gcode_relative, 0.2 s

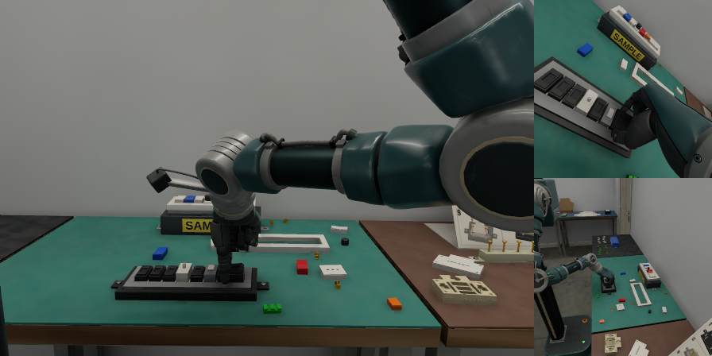R 367 -119 34, 0 1 -100, 100 0 0, 21, tips 15 22 124, 15 71 125, 6 45 63, -10 43 56, -22 42 51. Base. Camera -224 -176 309, 98 -1 -19, -1 -100 2

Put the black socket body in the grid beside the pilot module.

G91 G1 X0.2 Y1.1 Z0.3 A0.0 B0.0 C0.0 S6.4
M100 (thumb) 0.2 -5.1 1.1
M100 (index) -1.2 4.4 1.2
